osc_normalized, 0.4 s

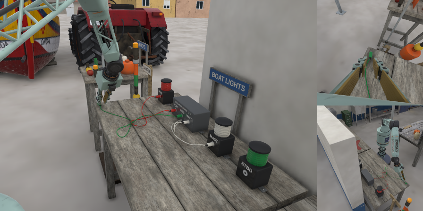R 1020 -401 58, 55 15 -82, 25 -97 0, 26. Camera -251 -225 599, 83 -36 -42, -39 -92 3

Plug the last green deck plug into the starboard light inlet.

[0.193, 0.045, -0.117, 0.002, 0.001, 0.028, 0.71]
